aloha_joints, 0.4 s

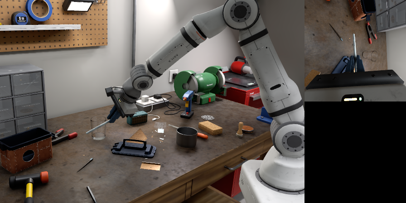R joints 14 24 110 140 -15 -21, 649 -188 1069, 51 -30 -81, 52 -64 57, 7. Torso joints 556. Camera 466 849 1481, 3 -95 -31, -100 -4 4
[0.249, 0.417, 1.913, 2.441, -0.261, -0.368, 0.06, 0.556]

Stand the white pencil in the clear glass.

[0.258, 0.495, 1.655, 2.434, -0.601, -0.629, 0.04, 0.556]
